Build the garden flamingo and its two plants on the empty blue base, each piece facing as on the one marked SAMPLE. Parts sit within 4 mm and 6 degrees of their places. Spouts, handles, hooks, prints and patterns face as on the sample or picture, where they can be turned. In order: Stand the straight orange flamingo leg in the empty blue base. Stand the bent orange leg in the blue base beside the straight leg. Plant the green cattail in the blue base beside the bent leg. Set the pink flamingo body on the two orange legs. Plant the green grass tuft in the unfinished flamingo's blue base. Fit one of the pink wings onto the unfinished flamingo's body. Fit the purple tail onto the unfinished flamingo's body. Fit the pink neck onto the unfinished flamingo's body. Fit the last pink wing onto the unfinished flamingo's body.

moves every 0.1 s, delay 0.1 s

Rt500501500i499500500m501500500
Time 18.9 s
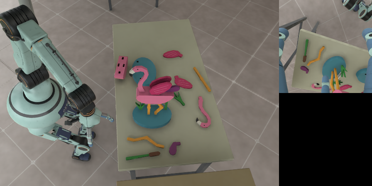C557 R451729356501600499511501599142t500418647i571541647m429541647e395631414

R504499497500502500500t500512500i490494500m510494500
R510498493500505499500
R520498488500510498500t500511499i491495499m509495499
R529496483500514497500t500507499i491495499m509495499
R535495480500517497500t500506500i490495500m510495500
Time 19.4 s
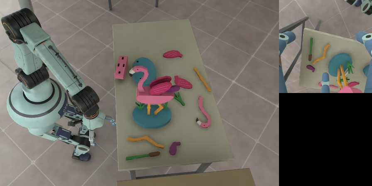C557 R459728351503600499525500597118t500433646i558534647m442534647e400634409

R538494478500518496500t500505500i490494500m510494500
R539494479500517495500t500505500i489494500m511494500
R540492481500517495500t500507500i490494500m510494500
R542490482501517494500t500508500i490494500m510494500
R543489483501517493500t500509500i490494500m510494500
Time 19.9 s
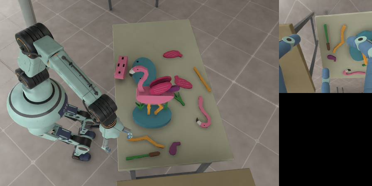C557 R480723339511599498555496583088t500442647i543525647m457525647e411642398

R544488483500517493500t500509500i490494500m510494500
R544487484499517492500t500509500i490494500m510494500
R544489486498516492500t500510500i490494500m510494500
R543492487497516492500t500512500i496497500m504497500
R541496487496516492500t500512500i496497500m504497500
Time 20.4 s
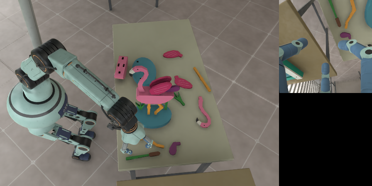C557 R504717330522597491577488562057t500457647i529517647m471517647e423653390

R540500488496516492500t500512500i497498500m503498500
R537508492496516492500t500503499i493496498m507496498
R534516496497516493500t500514495i478488491m522488491
R528519501498514495500t500506499i493497498m507497498
R520518504500510497500t500515496i486492494m514492494
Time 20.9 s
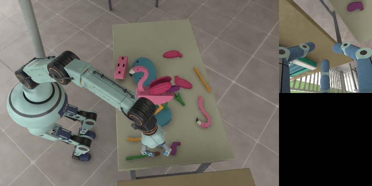C557 R524722326529593478591481538023t500474644i514508642m486508642e433665388

R511512504501506498500t500496503i512507505m488507505
hold
hold
hold
R500500500
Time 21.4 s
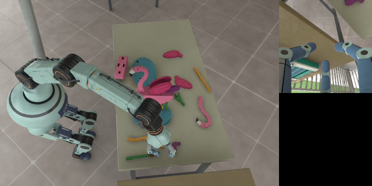C557 R527725327529593477592479533043t500471647i525515647m475515647e435668388

B503501504
B512503514
B523505528
B534508542
B544511553
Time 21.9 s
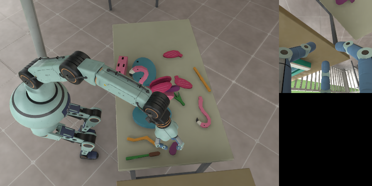C557 R543725340531593480589479540044t500470647i526515647m474515647e447667394

B551514562
B555516568
B559517573
B559517573
B558517572
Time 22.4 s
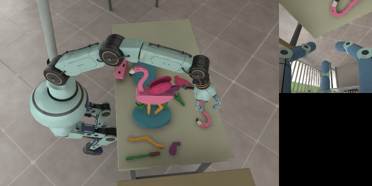C557 R590725393535593488576479562044t500470647i526515647m474515647e483668420

B554515566
B548513559
B540511550
B530508538
B519505524
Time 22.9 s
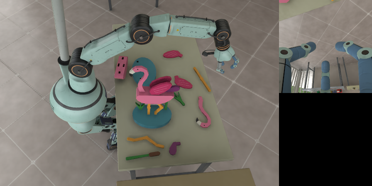C557 R617726444536593495561480576044t500470647i526515647m474515647e507668448

B508502511
hold
hold
hold
hold
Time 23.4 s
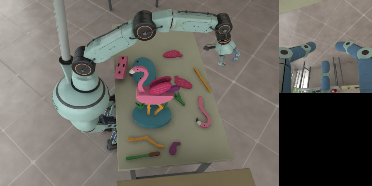C557 R618725448537593496560479577044t500470647i526515647m474515647e508668450

hold
hold
R501508506501503500500
R502517513502506501500
R501529520503509503500
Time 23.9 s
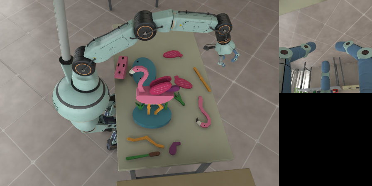C557 R618729451536593496563479574044t500470647i526515647m474515647e509669451

R499537526504511505500
R495542528505512507500
R491542528505511507500
R488542527504511508500
R485542528504511509500
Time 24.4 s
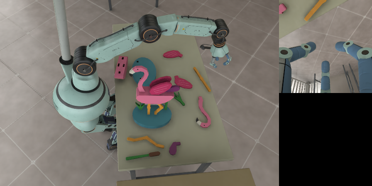C557 R615751466524597498580482557044t500470647i526515647m474515647e515680458

R483542526503510509500
R481542525502510509500
R480541524502510509500
R479541523502509509500
R481539520501507509500
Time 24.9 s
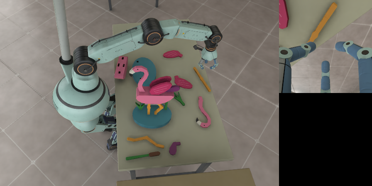C557 R606772478509600499591492542044t500470647i526515647m474515647e517689463

R484537515501506507500
R491530509501504504500
R497521503
R500511500
hold
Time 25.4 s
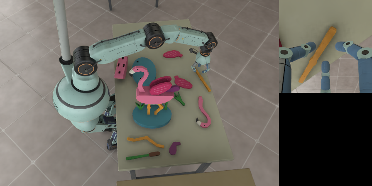C557 R600788484500600501594500534044t500470647i526515647m474515647e520699467

hold
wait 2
R500504502
R499509504499500500500
R499511504
R500510502
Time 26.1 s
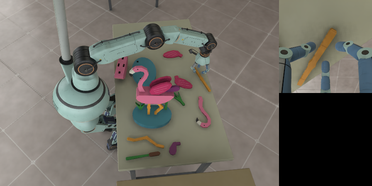C557 R600791485500600500594500535044t500470647i526515647m474515647e520701468

R501508500
R501506500
R500503500
hold
hold
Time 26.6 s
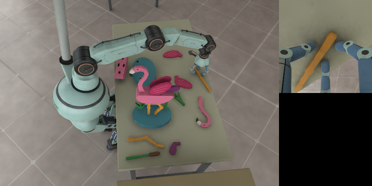C557 R600794485500600500594500535044t500470647i526515647m474515647e520703468

hold
Rt500505500i495497500m505497500
hold
Rt500505500
Rt500505500i495497500m505497500
Rt500505500i495497500m505497500
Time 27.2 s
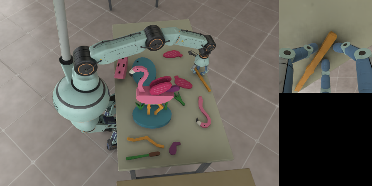C557 R600794485500600500594500535032t500476647i521512647m479513647e520703468

Rt500505500i495497500
Rt500505500i495497500m505497500
Rt500505500i495497500m505497500
Rt500505500i495497500
Rt500500499i495497500m500499500
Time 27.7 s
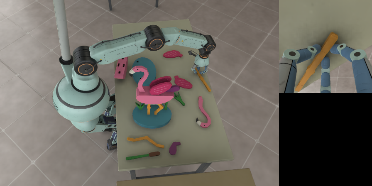C557 R600794485500600500594500535019t500482648i515509647m485509647e520703468

Ri494496499
Rt500502499i498498499m502498499
Rt500509498i495496497m507495497
Rt500513495i491494494m512493494
Rt500515493i488491492m514491492
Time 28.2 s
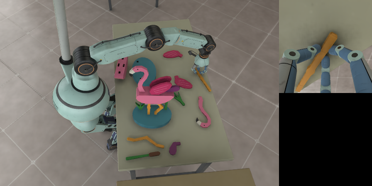C557 R600794485500600500594500535014t500483647i511508646m488508646e520703468

Rt500513494i488491492
R500498500i492491494m507491495
R500496500i492491494m507492495
R500492500
R500488500
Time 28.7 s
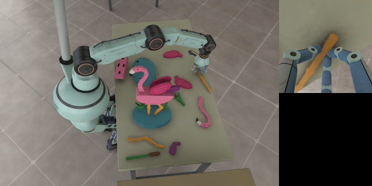C557 R600792485500600500594500535009t500483647i506508644m493508644e520702468

R500486500
R500486500
R500490500
R500496500
hold
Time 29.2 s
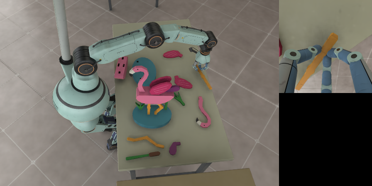C557 R600786485500600500594500535009t500483647i506508644m493508644e519698467

hold
R498493500499497500500t500518491i487488490m513489490
R495487500497495501500t500520489i485486488m515487488
R490486499494491502500
R487488499492488503500
R485490499491487504500
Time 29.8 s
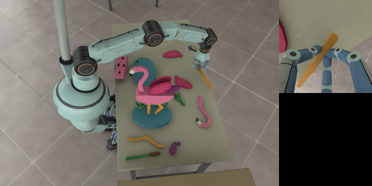C557 R597782485498600494590505544008t500483647i505508644m494508643e517693470

R485492498490486505500m514487489
R485494498490486505500
R487494497490486504500
R487494497490486504500
R487494497489486505500
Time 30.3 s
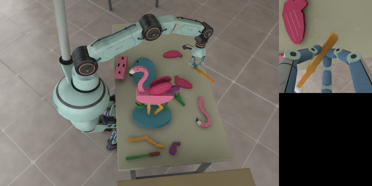C557 R589778483494597475574521564008t500483647i505508644m494508644e514689475

R487493497489486505500
R488493497490486505500
R489493497490487506500
R489493498490487506500
R489493497489487505500
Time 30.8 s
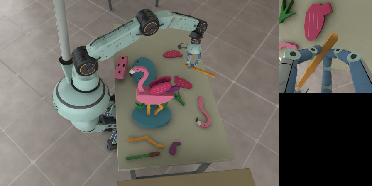C557 R583774481494589455553541574008t500483647i505508644m494508644e511686480

R490492498489486505500
R491492498490487505500
R491492498490488505500t500520489i487486489m513486489
R493494498492490504500
R496496499495493503500
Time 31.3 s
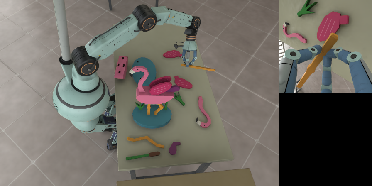C557 R578770480498580440531558575008t500483647i505508644m494508643e508683483

R498498500497497501500
hold
hold
hold
hold
B499500501
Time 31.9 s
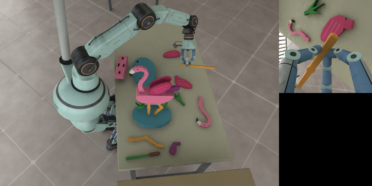C557 R577768480500577436525562574008t500483647i505508644m494508643e507683485

B494496507
B484489519
B474482532
Rt500521489i488485490m512486490 B464475544
B457470553
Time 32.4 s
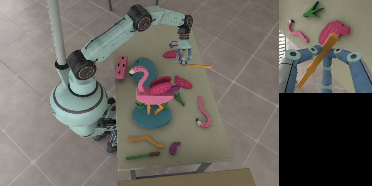C557 R568769481506576436519562576008t500483647i505508644m494508644e498683479

B453466558
Rt500520490i485487488m515488489 B451464562
B452465561
B455467557
B461471550
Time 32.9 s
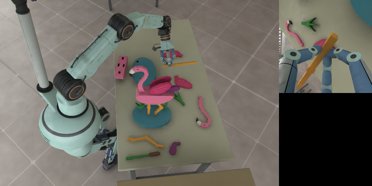C557 R544768480520577439501562578008t500483647i505508644m494508644e476683463

B469477540
B477484529
B488492516
hold
hold
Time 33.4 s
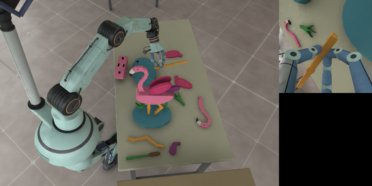C557 R535768478526577441494562578008t500483647i505508644m494508644e469682455

hold
hold
hold
hold
hold
R498498499498497500500
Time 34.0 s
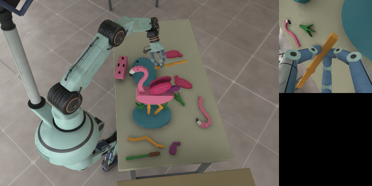C557 R535769478525577441494562578008t500483647i505508644m494508644e469683455

R497496498495494500500
R495494497491491501500
R493492497488488501500
R492491497487486501500
R492491496487486501500
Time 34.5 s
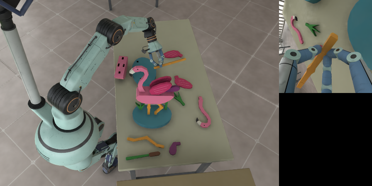C557 R533765477534568435481573566008t500483647i505508644m494508644e465680457

R492491497487486501500
R492492497487486501500
R492492498486486501500
R492492498486486501500
R492492498486486501500
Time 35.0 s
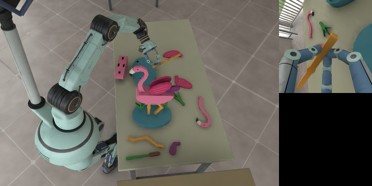C557 R529760475551552431465585539008t500483647i505508644m494508644e459676459

R492492498486487501500
R492493498486487501500
R492493498486487501500
R492493499486487501500
R493493499486488502500
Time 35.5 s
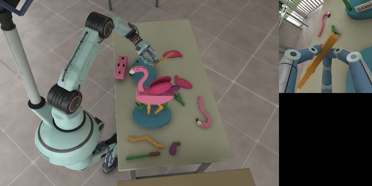C557 R525756474567536435456590505008t500483647i505508644m494508644e454673459

R493493498486488502500
R493493498486487501500
R494493499485487501500
R494493500485488501500
R494493500486488501500
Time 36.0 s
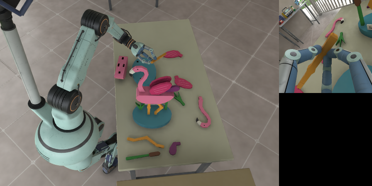C557 R521751474580522445456585470008t500483647i505508644m494508644e450669459

R495493499486488501500
R495492499485488501500
R495492500485488501500
R495492501485488501500
R495492501485488501500
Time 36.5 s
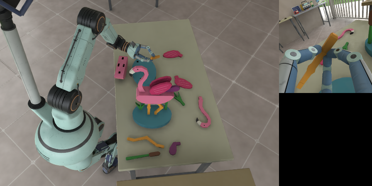C557 R519747475591511461465570438008t500483647i505508644m494508644e447665457

R496492501486489501500
R496492501485489501500
R495492501485488500500
R495491501485488500500
R494492501485488500500
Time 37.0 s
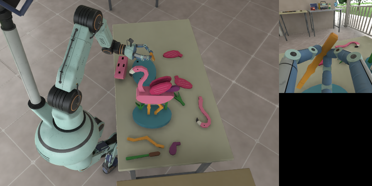C557 R516742476598504480480549415008t500483647i505508644m494508644e445660454

R494493502485488500500
R494494502485489499500
R493495502485489499500
R492497501485488499500
R491498501485488499500
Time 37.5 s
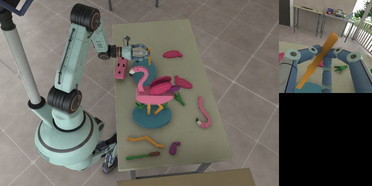C557 R513739478600502501500522402008t500483647i505508644m494508644e444655450

R491501501485489499500
R491506500487490498500
R494512500491493499500
R497516500495496500500
R499511500
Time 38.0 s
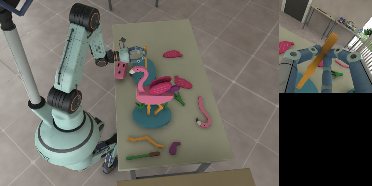C557 R509742478598502518518499402008t500483647i505508644m494508644e445657451

R500504500
hold
hold
R499502500501500501500
R498505500501500502500
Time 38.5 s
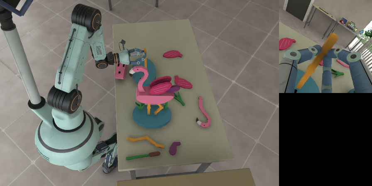C557 R508745479598503519519499402008t500483647i505508644m494508644e445657452

R498507500501500502500
R499508501501500502500
R499507501
R500505500500500501500
R500505500
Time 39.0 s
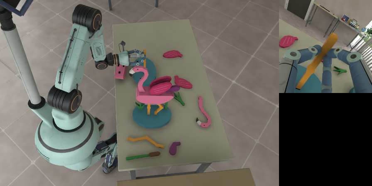C557 R508748479598505519519501402008t500483647i505508644m494508644e445659453

R500504500
R500503500
hold
hold
R500504500t500523487i481485484m518485485
R500505500t500530480i473480474m525481475
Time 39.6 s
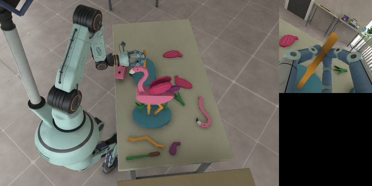C557 R508749479598505519519501402007t500483647i506508644m495508643e446660454

R500506500t500531480i472480473m526480474
R500507500t500532479i472479472m527480473
R500508500
R500508500
R500507499
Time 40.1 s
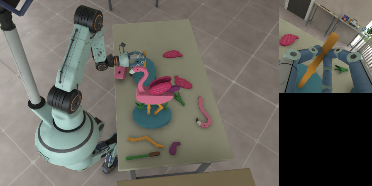C557 R508752479598505519519501402007t500484646i505508644m495508643e446663456

R500507499
R500507500
R501508500
R500508500
R500507500
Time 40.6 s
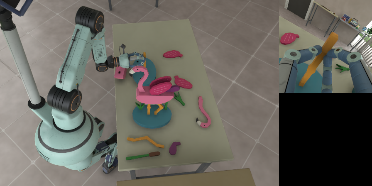C557 R508754479598505519519501402007t500484646i505508644m495508643e447665458

R500508499
R500509499
R500509500m525480474
R500511500
R501510500
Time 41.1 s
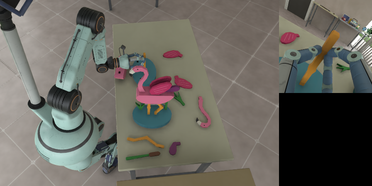C557 R507756479598505519519502402007t500484646i508508644m498508642e448668459

R501508500m523480476
Ri469479471
hold
Rt500527482
Rt500523484i475477473m521489480
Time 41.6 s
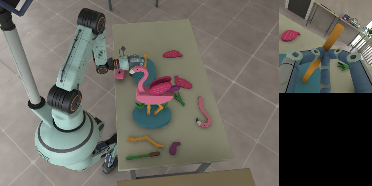C557 R507759479598505519519501402000t500491643i502510643m499500640e448669460

hold
Rt500493503i505494503m494504507
hold
Rt500494503i504493503
Ri499493500m498502504
